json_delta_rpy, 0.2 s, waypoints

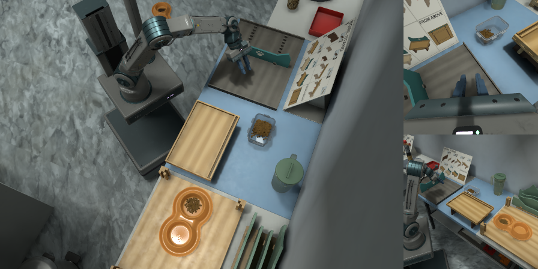R 372 449 139, 63 3 -78, 5 -100 1, 22. Base. Camera 1022 -195 1502, -34 20 -92, 57 82 -4

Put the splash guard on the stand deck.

{"arm": {"position": {"x": -37.9, "y": 47.2, "z": -4.5}, "rotation": {"roll": 0.1, "pitch": -0.4, "yaw": 9.9}}}
